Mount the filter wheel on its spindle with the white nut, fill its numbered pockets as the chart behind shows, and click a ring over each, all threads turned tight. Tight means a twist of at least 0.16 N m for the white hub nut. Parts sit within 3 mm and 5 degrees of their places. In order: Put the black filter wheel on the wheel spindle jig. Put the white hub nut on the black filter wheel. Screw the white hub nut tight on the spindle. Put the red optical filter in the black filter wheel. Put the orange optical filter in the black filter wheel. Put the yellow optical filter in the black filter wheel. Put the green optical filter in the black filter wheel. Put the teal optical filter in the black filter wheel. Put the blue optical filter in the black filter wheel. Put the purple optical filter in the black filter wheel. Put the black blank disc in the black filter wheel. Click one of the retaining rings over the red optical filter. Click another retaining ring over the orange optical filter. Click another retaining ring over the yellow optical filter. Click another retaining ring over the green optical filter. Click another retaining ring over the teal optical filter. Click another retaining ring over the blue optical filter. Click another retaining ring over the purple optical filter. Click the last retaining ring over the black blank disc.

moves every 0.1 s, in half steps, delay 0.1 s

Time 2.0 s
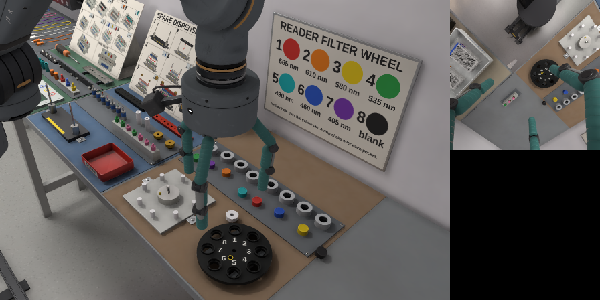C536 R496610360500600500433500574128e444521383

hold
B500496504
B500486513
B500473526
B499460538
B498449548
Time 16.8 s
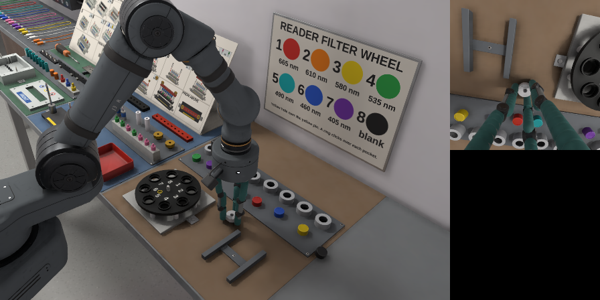C536 R506676416500600500400500491028e469558403

R494470503500494500500
R483462508500476500500
R468460512500456500500
R451462520500446500500
R436462526500444502500
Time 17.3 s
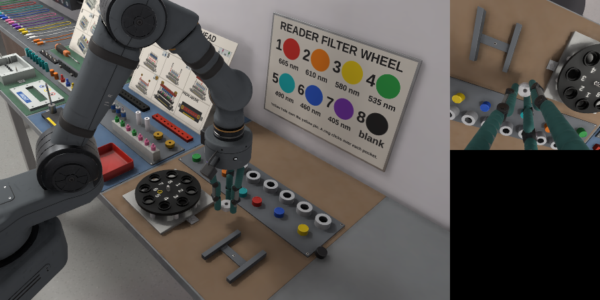C536 R501668418501600500405501469027e462553402

R421464532500444502500
R413470535500444502500
R410480536500444502500
R415488535500444502500
R425498532500444502500e452492510
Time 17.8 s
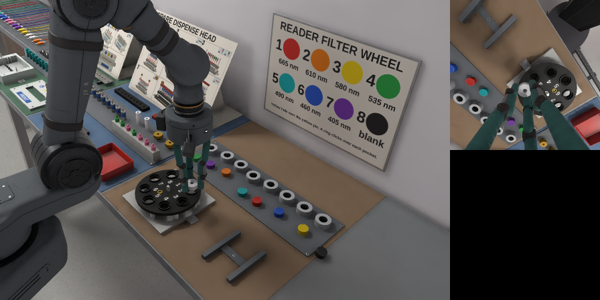C536 R479660427501600500434501425027e444547402

R438508526500446502500
R455514518500454502500
R472516512500464500500
R485512506500480502500
hold
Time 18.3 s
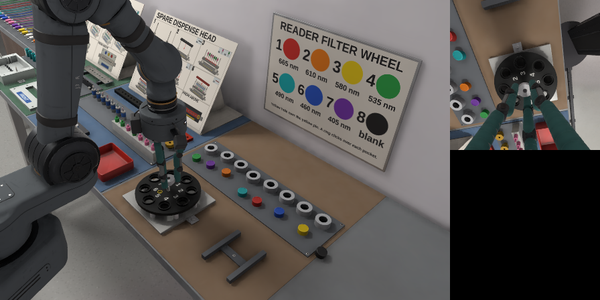C536 R467662432501600500470500404027e436545404

hold
hold
R500506500
R502512502
R502514502
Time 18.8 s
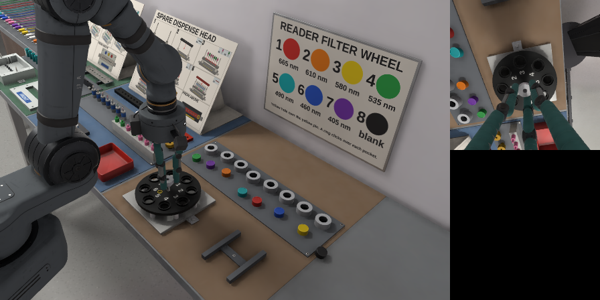C536 R466664432500600500471500404027e437546405

R500512500
R500510500
R500510500
hold
hold
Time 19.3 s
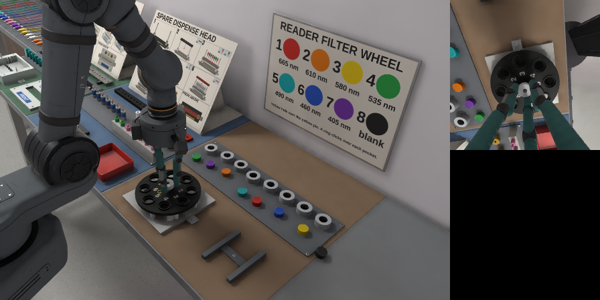C536 R466666433500600500471500404027e439546407

R502502500500546498500
R502502500500592498500
R502502500500612500500
R502502500500614500500
R500502500500614500500
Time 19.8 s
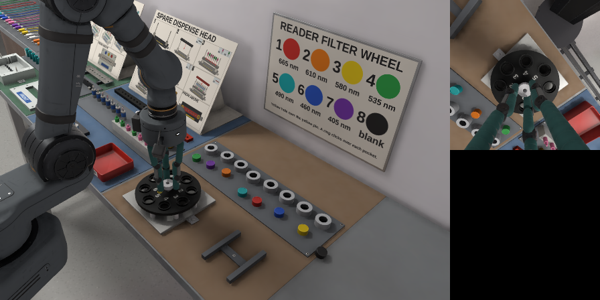C536 R466666433500600500414500449027e437547409

R500502500500614500500
R500502500500614500500
R500502500502614500500
R500502500502614500500
R500502500500612500500
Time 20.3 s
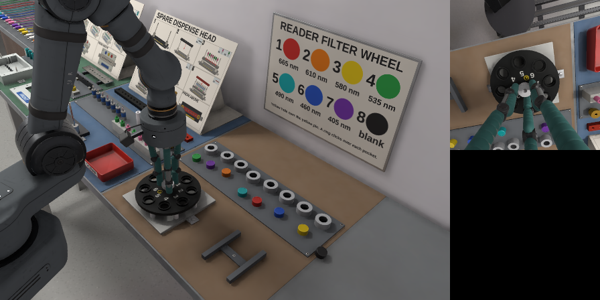C536 R467666433500600500408500539027e435547411

R500502500500614500500
R500502500502612500500
R500502500502614500500
R500502502502614500500
R500502502502614500500
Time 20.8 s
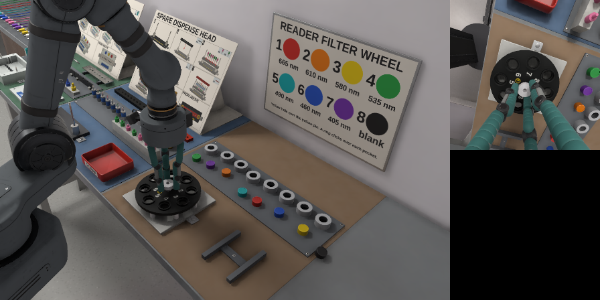C536 R467667432500600500488500599027e432548414

R500502502502612500500
R500502502502612500500
R500502502502614500500
R500502502502614500500
R500502502502614500500
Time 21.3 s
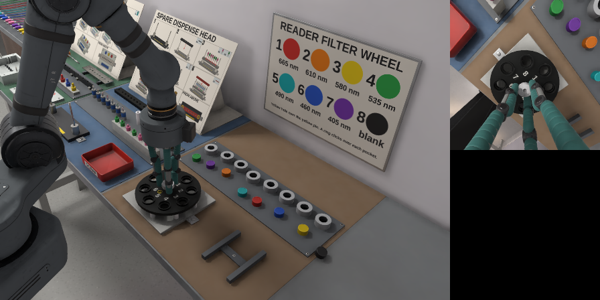C536 R466667432500600500580500560027e430549415

R500502502502612500500
R502502502502614500500
R502502502502614500500
R502502502502604500500
R502502502502566500500
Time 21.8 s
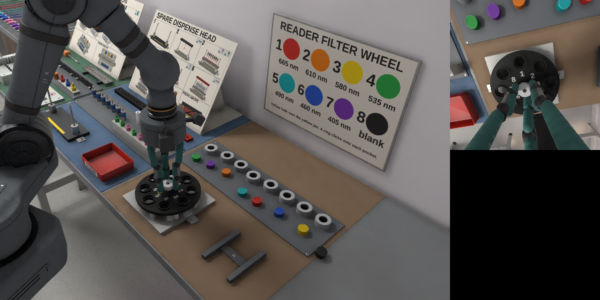C536 R466667432500600500589500454027e428550416

R502502502502526500500
hold
hold
R502500502500500498513
R502500502500492498500
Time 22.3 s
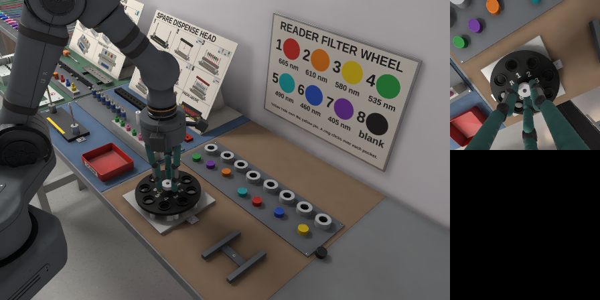C536 R466667432500600500583500444030e428550417

R500500500502454500500
R500500500502412500500
R502500500500392500500
R500500500500388500500
R500500500500388500500
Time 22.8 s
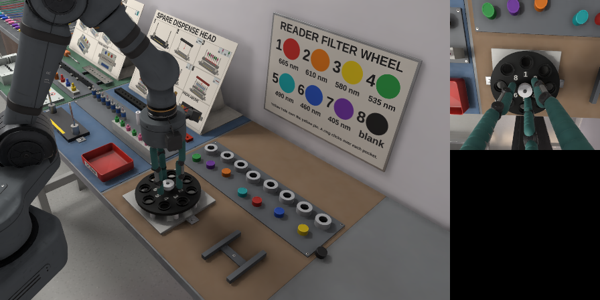C536 R466667433500600500600500506041e429550416

R500500500500388500500
R500500500500388500500
R500500500500388500500
R500500500500388500500
R500500500500388500500
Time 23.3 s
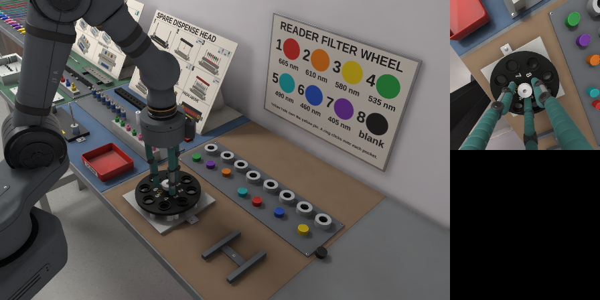C536 R466667433500600500545500589041e431548415

R500500498500388500500
R500500500500390500500
R500500500500388500500
R500500500500390500500
R500500500500390500500
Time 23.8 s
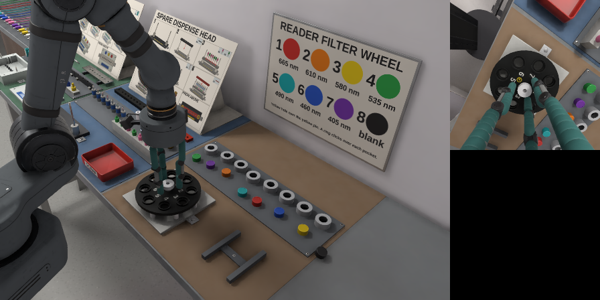C536 R466667433501600500437500578041e433547413

R500500500500390500500
R500500500500388500500
R500502500500388500500
R500502500500388500500
R500500500500388500500
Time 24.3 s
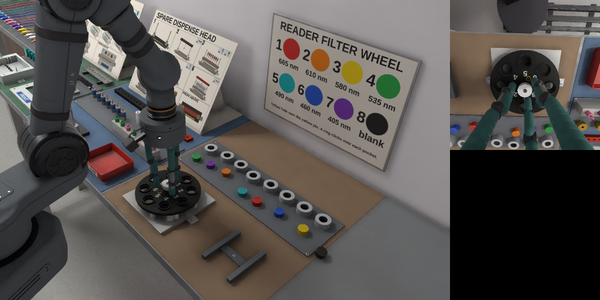C536 R466667433501600500401501484041e436547410

R500500500500390500500
R500500500500396500482e507500495
R500500500500436500500
R500502500500484500500
R500502500500542500500
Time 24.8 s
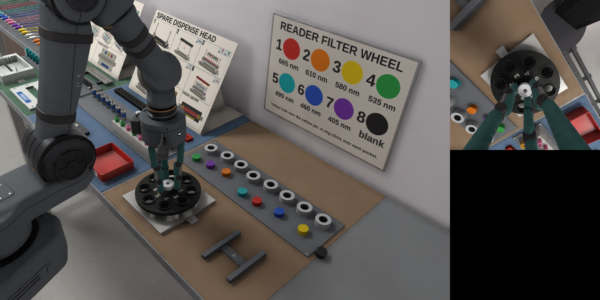C536 R466667433500600501434501425029e437547408

R500502500500590500500
R500502500500608502500
R500502500500612502493
R500502500500614500500
R500502500500612500500
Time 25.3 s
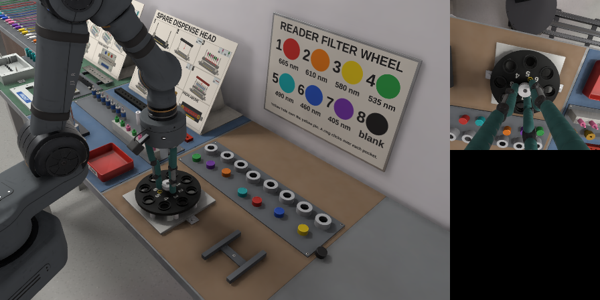C536 R467667432501600500400501510028e435547411

R500502500500612502500
R500502500502610500500
R500502502502612500500
R500502502500612500500
R500502502500612500500
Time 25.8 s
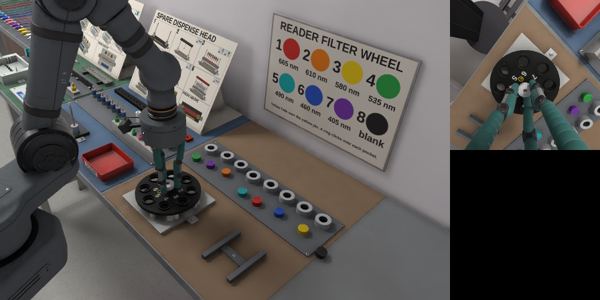C536 R467667432500600500450500586028e433548413

R500502502502610500500
R500502502502610500500
R500502502502612500500
R500502502502612500500
R500502502502612500500
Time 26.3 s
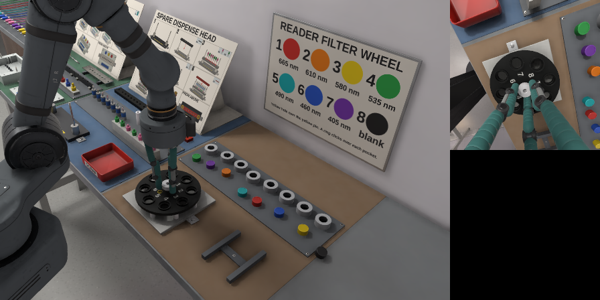C536 R466667432500600500549500587028e431548415

R500500502502612500500
R502500502502612500500
R502500502502610500500
R502500502502612500500
R502500502502612500500
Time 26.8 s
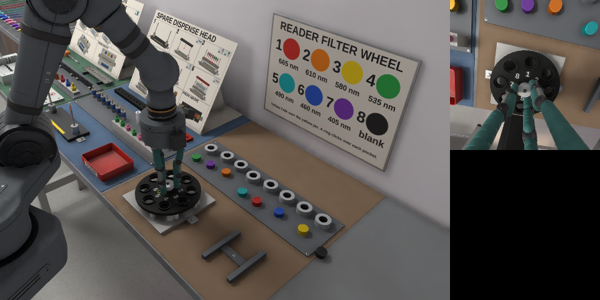C536 R466667432500600500600500491028e429550416

R502500502502612500500
R502500502502612500500
R502500502502604500500
R502500500502566500500
R502500500500524500500
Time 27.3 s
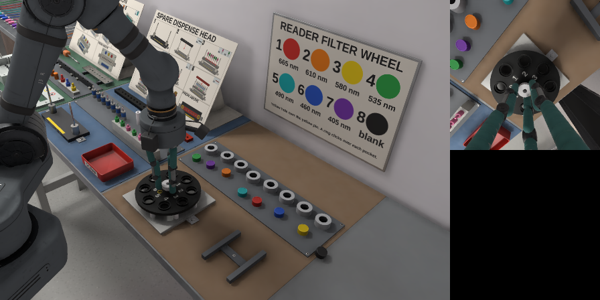C536 R466667432500600500557500418028e427551417

hold
hold
R502500500500500500512
R502498500500492500500
R502498500500452500500
R500500500500412500500
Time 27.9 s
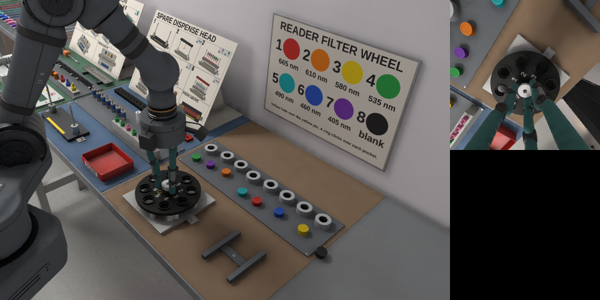C536 R467667433500600500555500416034e427551417

R498500500500392500500
R498500500500388500500
R500500500500388500500
R500500500500388500500
R500500500500388500500
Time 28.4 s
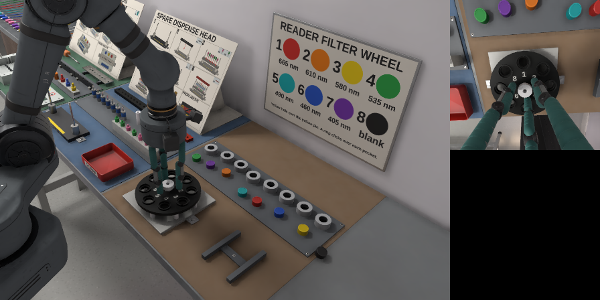C536 R466667433500600500600500495040e429550416

R500500500500390500500
R500502500500388500500
R500502500500388500500
R500500500500390500500
R500498500500388500500
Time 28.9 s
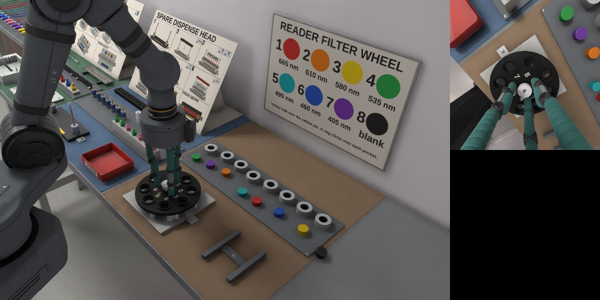C536 R466667433500600500554500584040e431549415

R500500500500388500500
R500502500500390500500
R500500500500390500500
R500500500500388500500
R500500498500388500500
